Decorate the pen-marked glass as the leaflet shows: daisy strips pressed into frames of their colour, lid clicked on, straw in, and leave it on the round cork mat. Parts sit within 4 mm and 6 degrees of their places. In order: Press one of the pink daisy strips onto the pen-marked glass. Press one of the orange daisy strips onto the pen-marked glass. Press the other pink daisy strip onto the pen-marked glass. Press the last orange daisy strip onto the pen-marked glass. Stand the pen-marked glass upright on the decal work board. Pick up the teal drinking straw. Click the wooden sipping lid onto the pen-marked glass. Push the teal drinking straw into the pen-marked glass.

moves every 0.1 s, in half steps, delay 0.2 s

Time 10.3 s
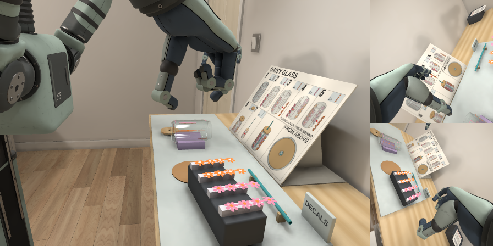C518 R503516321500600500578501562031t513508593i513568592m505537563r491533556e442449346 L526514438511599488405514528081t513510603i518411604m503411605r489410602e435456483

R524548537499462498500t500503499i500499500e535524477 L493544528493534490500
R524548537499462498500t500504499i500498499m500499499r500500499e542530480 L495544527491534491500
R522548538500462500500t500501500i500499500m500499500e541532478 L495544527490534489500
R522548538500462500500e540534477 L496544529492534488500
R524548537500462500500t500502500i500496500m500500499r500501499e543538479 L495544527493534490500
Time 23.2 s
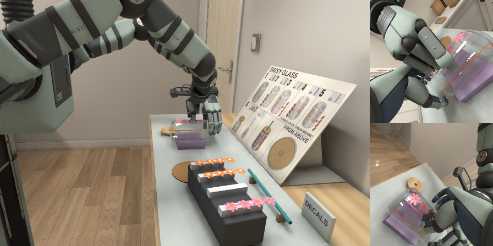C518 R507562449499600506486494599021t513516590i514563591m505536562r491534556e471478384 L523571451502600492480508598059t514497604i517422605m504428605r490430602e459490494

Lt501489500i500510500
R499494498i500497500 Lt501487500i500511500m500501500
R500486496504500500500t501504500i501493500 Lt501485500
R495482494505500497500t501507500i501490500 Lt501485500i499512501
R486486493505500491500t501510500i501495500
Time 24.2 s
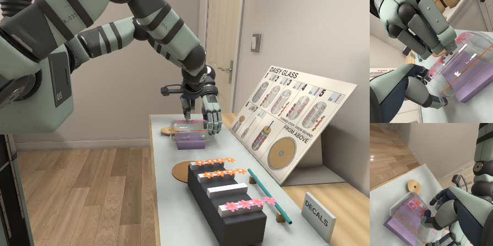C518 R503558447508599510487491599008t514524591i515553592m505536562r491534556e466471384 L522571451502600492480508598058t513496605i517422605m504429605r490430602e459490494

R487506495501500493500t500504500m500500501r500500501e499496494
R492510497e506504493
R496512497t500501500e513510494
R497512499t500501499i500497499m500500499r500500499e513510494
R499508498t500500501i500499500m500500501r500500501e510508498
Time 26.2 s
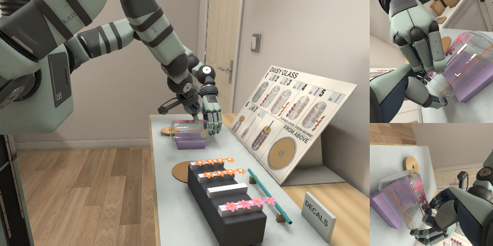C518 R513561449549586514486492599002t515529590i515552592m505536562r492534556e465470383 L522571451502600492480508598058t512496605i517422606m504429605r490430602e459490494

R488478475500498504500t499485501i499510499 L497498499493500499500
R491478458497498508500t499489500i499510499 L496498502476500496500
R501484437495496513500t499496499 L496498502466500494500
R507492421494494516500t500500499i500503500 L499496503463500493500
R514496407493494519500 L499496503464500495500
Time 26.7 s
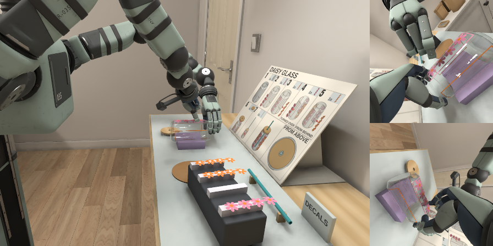C518 R511557442545588513485493599023t514514592i514562591m505536562r492534556e463466379 L522571452503598481480519596058t512496605i517422606m504429605r490430602e458493497

R515500396492492521500t500501499 L499498503463500496500
R517502392491492522500 L496500502462500494500
R517502392491492522500 L495502504463498493500
R516504395491492522500 L497502504464498495500
R516506395491492522500 L496502502463500496500
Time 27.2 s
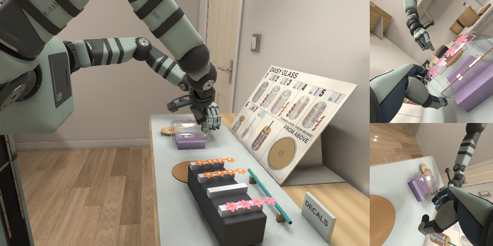C518 R515557416527596509480496598022t513515591i514564591m505536562r492534556e467466362 L522571452508586449482551584058t512496605i517422606m504429605r490430602e455509508

R517506397492492521500 L496504502462500494500
R515506402492492520500 L496506502463500493500
R513506410492494517500 L496508502464500495500
R509506421492494517500 L496508502464500495500
R507504444495496513500 L496508502471498496500
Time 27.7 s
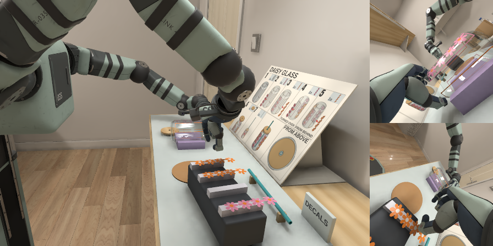C518 R519559389507600503473499596022t513515591i514564591m505536562r492534556e471471348 L522571452512564424486577562058t512496605i517422606m504429605r490430602e452532510

R503502474 L497504499484498499500
L496500497496500500500
R497498504 L498496501500500500500
hold
hold
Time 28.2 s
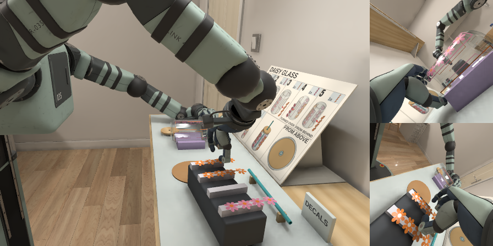C518 R520560379500600500471500596022t513515591i514564591m505536562r492534556e474476342 L522572453514551415487586550058t512495605i517421605m504429605r490430602e450546505

L497498499
hold
R496502502 Lt501491500i500509500
R496510506 Lt500498500i500502500
R497520508 L496496497t500501500i500499500
R498522510 L496496495507500501500m500499500r500499500
R498518510500498500500 L495494494515498504500t500501500i500499500m500498500r500498500
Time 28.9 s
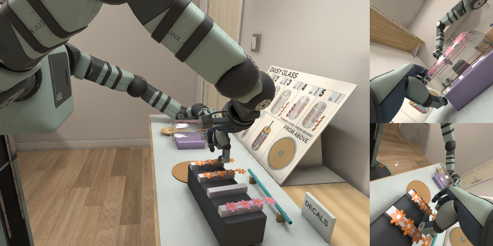C518 R520561380500600500471500596022t513515591i514564591m505536562r492534556e474476343 L522572453514551415487586550058t513496605i517421605m504429605r490430602e450546505

R496510506 L495492494524498504500
L496492495531500505500t501503500i500497500m500495500r500495500
L497492495534500506500t501507500i500496501m500491500r500491500
L497492495536500505500t500508500i500495500m500490500r500489500
L498494496536500505500t500505500i500498500m500493500
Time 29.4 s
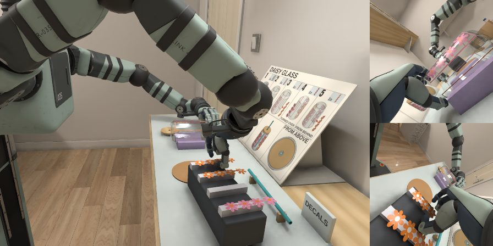C518 R520565382500600500470500596022t513515591i514564591m505536562r492534556e476479344 L522572452513565425484576563063t512498605i517419605m503427605r490428602e452533510

L498496496534500506500t500501500i500501500
L497496495534500506500t500499500i500502500
L497494495536500505500i500502500
L497494495536500505500
L497496495534500506500
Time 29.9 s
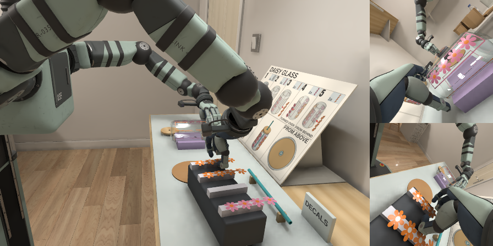C518 R520565382500600500470500596022t513515591i514564591m505536562r492534556e476479344 L522571452509586449481552583076t513505605i517416606m503417605r490417602e455511508

L499496494534500506500
L499496494534500506500
L499496494536500505500
L497496495530500503500
L496496497517500503500
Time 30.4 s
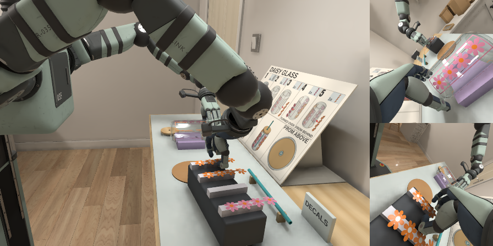C518 R520565382500600500470500596022t513515591i514564591m505536562r492534556e476479344 L522571452504598479478522595075t513505605i517417605m503417605r490417602e458494499

hold
L498500501
hold
hold
hold
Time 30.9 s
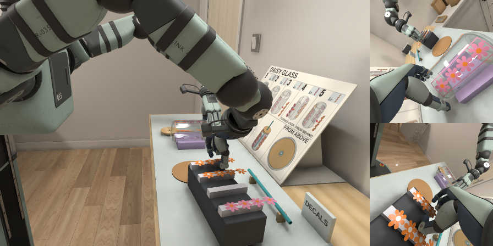C518 R520565382500600500470500596022t513515591i514564591m505536562r492534556e476479344 L522571451501600493478507597075t513505605i517417605m503417605r490417602e459488492

R496498502 L496496500
L496496500
L496498500
hold
hold
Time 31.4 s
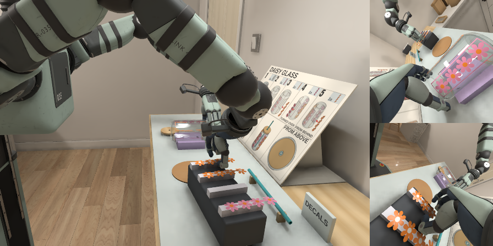C518 R520565382500600500470500596022t513515591i514564591m505536562r492534556e476479345 L522571451501600493478507597075t513505605i517417605m503417605r490417602e459488492

Ri500499500 L498500501504502498500
Rt500504500i500496500 L501500502506504499500t500496500i500504500m500504500r500504500
Rt501504500i500495500 Lt500493500i500507500m500507500r500505500
Ri500495500 L497500499502502499500t500490500i500504500m500505500
Rt501503500i501495500 Lt500496500i500499500m500505500r500505500
Ri500495500 L496498502497500499500t500501500i500501500m500500499r500505500
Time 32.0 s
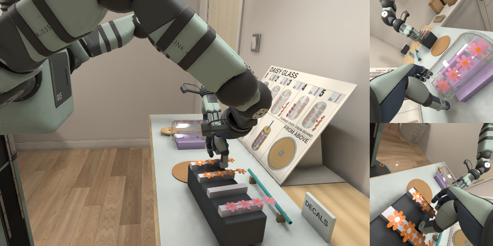C518 R520565382500600500470500596018t513517591i514561591m505536562r492534556e476478345 L522571451501600495480505598069t513501605i517421606m503420605r490420602e459488491

Rt500502500i501495500 L496496502484500499500t500497501i500505501m500501500r500505500
Rt500503500i500495500 L497496504471500496500t500490501i500508501m500502500
Rt500503500i500497500 L497498508464500495500t501485500i500509500m500504500
Rt500504500i500501500 L497498508463500493500m500503500
Rt500501499i500498499r500500499 L496498506463500493500i500509500
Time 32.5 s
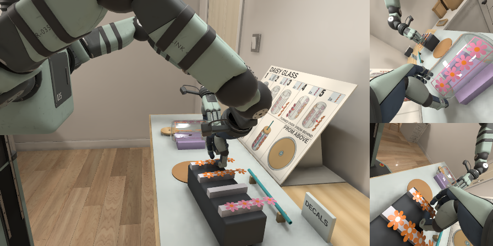C518 R520565382500600500470500596011t514521591i515554592m505536562r492534556e476478345 L522571451503599485480515597063t513498605i517423606m503424605r490427602e458491496

Rt500503498i501496498m500500498r500500498 L497498504464500495500t501488499i500512500m500502500r500502500
Rm500500497r500500497 L497500504463500496500m500502500r500503500
Rt500503499i501495499 L498502505463500496500t501487499i499513500m500503500
Rt500503499m500500497r500500498 L496506506464500495500
Rm500500497r500500498 L495506504463500493500
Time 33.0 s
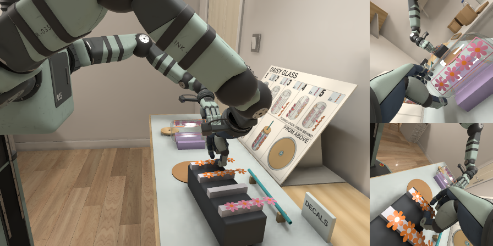C518 R520565382500600500470500596010t514523590i515554591m505536561r492534554e475478345 L522570452508588453482548586059t512496605i518422605m504428605r490428602e456508507

Rr500500498 L497508504463500493500t502487500i499510501
L497508504466500494500t502489500m500499500
Rm500500498r500500498 L496506502479500497500t501490500i500509500
Li500511500
Li500513500
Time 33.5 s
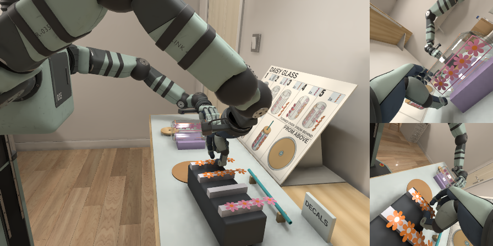C518 R520565382500600500470500596009t514523591i515553592m505536557r492534551e475478344 L522572453512568427486574566058t513495605i517421605m504430605r490430602e453532509

Rm500501498r500501499 Li500511501
Lt500493500i500508501
R498494501 Lt500498500i500502500
R498486501 Lt500501500i500500499
R498478501r500501499 L496496497i500499500m500499500r500499500
R496476502 L497492495501500502500t500501500m500498500r500498500
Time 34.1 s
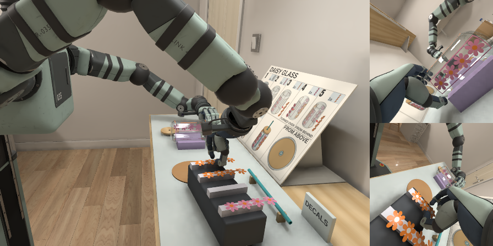C518 R520565382500600500470500596010t514523591i515553592m505537554r492535549e475478345 L522572453512565425486576563058t513495605i517420605m504429605r490430602e453534508

R494472512 L503486501510500502500t500501500i500499501
R492472526500502500500 L508478512518500500500t500503500i500497500m500496500r500496500
R488476545500504500500 L509464524522502500500t500507500i500495500m500491500r500491500
R485484562500504500500 L507454530522502500500t500510499m500488500r500486500
R483490581500504500500 L503448530522502500500t500510499i500495500m500487500r500486500
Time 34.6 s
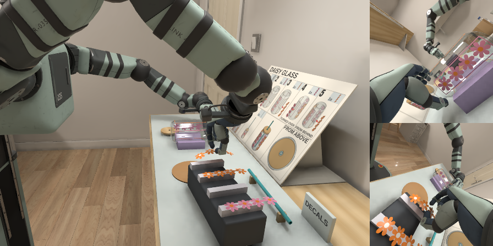C518 R520558385500600500471500596009t514523591i515553592m505537554r492536548e473475345 L523570454511570429485571568063t513498604i517418605m504427605r490428602e453529509

R481496591500506500500 L496448524523504502500t500507499i500496499m500491500r500492500
R478498594502506499500 L495454513523504502500r500495500
R477500595502506499500 L495466503522502500500i500499500m500498500
R479500596500506500500 L496480497513502500500
R479498596500506500500
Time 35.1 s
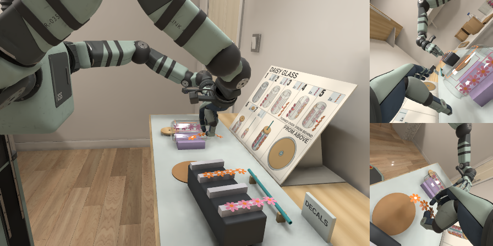C518 R516556407500600500475500597009t514523591i515553592m505537554r492536548e472472356 L524558461509583445486555582081t513510603i518411604m503411605r490412602e453511511

R482498597502506499500
R479500596502506499500
R479500587502506499500
R481502577500506500500
R487506561 L496498497502500499500
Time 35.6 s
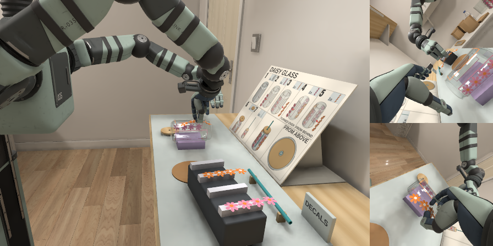C518 R511556433500600500481500598009t514523591i515553592m505537554r492536548e472473371 L524556461508586450487551585081t513511603i518411604m503411605r489410602e453507510

R488512545502502499500
R492516526502502499500
R494518512
R496512502
hold
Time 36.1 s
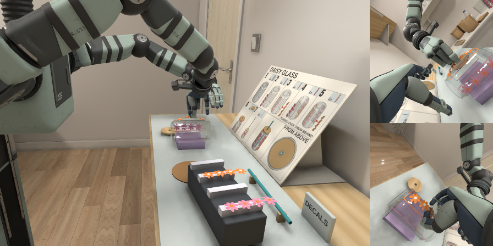C518 R508559449500600500484500599009t514523591i515553592m505537554r492536548e472477380 L524556461508587451487550586081t513511603i518411604m503411605r489410602e453506510

hold
hold
R498498496
Ri501495497
R499498494
hold
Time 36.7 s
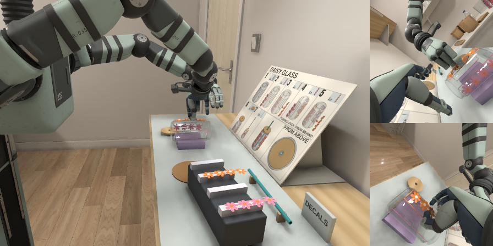C518 R508560449500600501484499599009t514523591i515553592m505537554r492536548e472478381 L524556461508587451487550586081t513511603i518411604m503411605r489410602e453506510

hold
hold
R496498495 L493524472512498503500t500497501i500503501m500503500r500503500
R495498494 L491550449527496505500t500493501i500507501m500507500r500507500
L491556449532496507500t500490501i500510501m500510500r500510500
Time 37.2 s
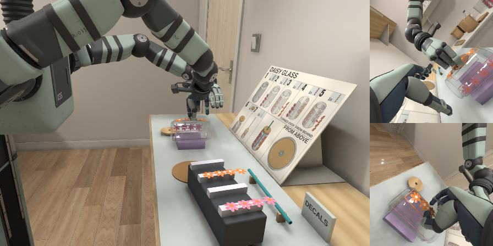C518 R508560449500600501484499599010t515523591i515553592m505537554r492536548e472478381 L524557461508587451486549586081t513511603i518411604m503411605r489410602e453506510

R499502494 L491550462532496507500t499489500i500511500m500511500r500511500
L492538475533496504500t499494500i500505500m500502500r500506500
R497502499 L495522485533498504500t500495500i500502500m500501500r500506500e513464456
L496508491533498504500t501489501i500505501m500503500r500505500
L497502493531496505500t501484500i500509500m500506499
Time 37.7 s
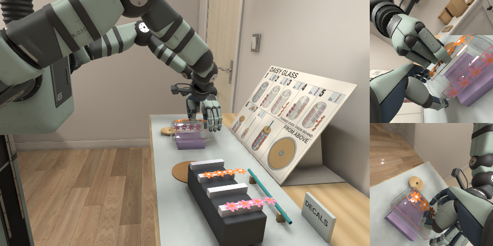C518 R508561448500600501484499599010t515523591i515553592m505537554r492536548e472478380 L523570451504598479481522596065t512499604i517423605m503421605r490423603e459495498

L497498495520498504500i500510500m500505500
R497498499 Li500511500m500504500r500502500
hold
Lt502487500
R498500501502500499500
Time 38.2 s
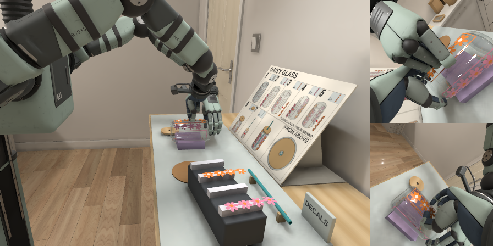C518 R507561448500600501484499599010t515523591i515553591m505537554r492536548e472477380 L522571451501600496479504598059t512496605i518422605m504427605r490428603e460487490

R496502500506502499500
R496504500511502499500
R496508500
R496510500
Lt503486500
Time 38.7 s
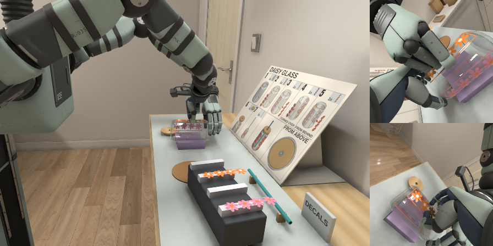C518 R507562448500600505485495599010t515523591i515553591m505537554r492536548e473478379 L522571451501600496480504598059t512496605i518423605m504428605r490428603e460487490

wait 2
Rt500502499i500497499m500500501r500500501
R496506502t499499501i499502500m500499504r500499503
R496504502t499495500i499507500m500500505r500498506
Rt499493501i499509500m500500505r500498506
R496502502t499493502i498510501m500500505 Lt504486500i498511501
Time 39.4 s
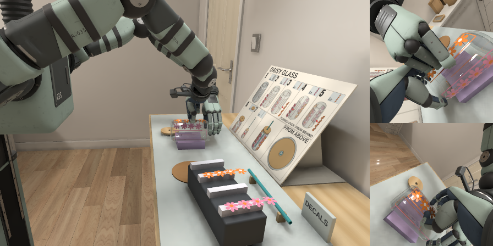C518 R507562448501600506485494599009t514523590i515553591m505537556r492535550e473478379 L522571451501600496480504598059t512496605i518423605m504428605r490428603e460487490

Rt499494501i499508501r500500502
Rt499496500i499502500
Rm500500501
Ri500499500
R498498496t500499500
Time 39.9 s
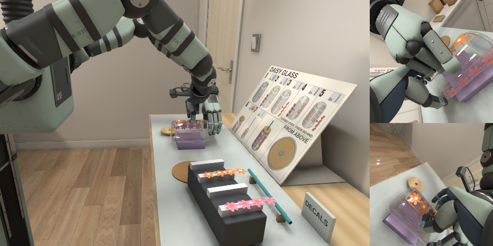C518 R507562449500600506485495599021t514516590i513563591m505537562r492534555e473478379 L522571451501600496480504598059t513496605i517422606m504428605r490428603e460487489

R498496496t500501500i500499500
R499488494503500501500t501505500i501495500
R498482492506500499500t501508500i501492500
R490482494506500495500t501511500i501490500
R481488493504502489500t500510500i500495500
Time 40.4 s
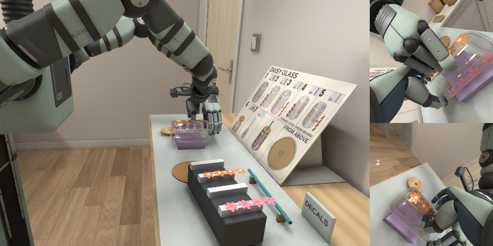C518 R507561448500600507485493599019t514517590i514560591m505537562r492534555e473478378 L522571451501600496480504598059t513496605i517422606m504428605r490428603e460487489

R475494494502502486500t500507500i500495500
R473498495501502484500t499496499i500498499
R475500494502502486500t500493500i500499500
R480502494503500488500t500497500i500499500
R485504496500500491500t501502500
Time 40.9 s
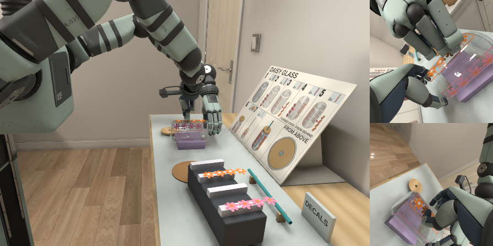C518 R503559447511599510486492599006t514525590i515552591m505537562r492534555e468471378 L522571451501600496480504598059t513496605i517422606m504428605r490428603e460487489

R489506496499500494500
R495510498t500505500
R497514499t500501499i500498499
R499510498t500501500i500499500
R498508496t500499500i500500501 Lt502487500i500511500
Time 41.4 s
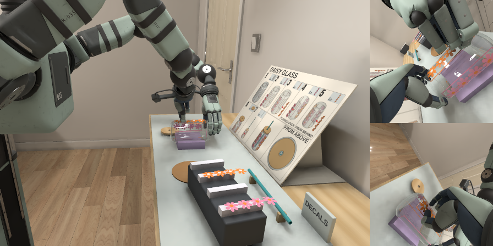C518 R500561447517598510485492599005t514526590i515551591m505537562r492534555e466469379 L522571451501600496480504598059t513496605i517422606m504428605r490428603e460487489

R503506496501500497500t500501499i500499500m500500499r500500499
R508506498501502493500t500503499i500497500m500500497r500500497
R519506498501502484500
R527504501502502477500m500500497
R531504501504502471500t501502500m500500497r500500498
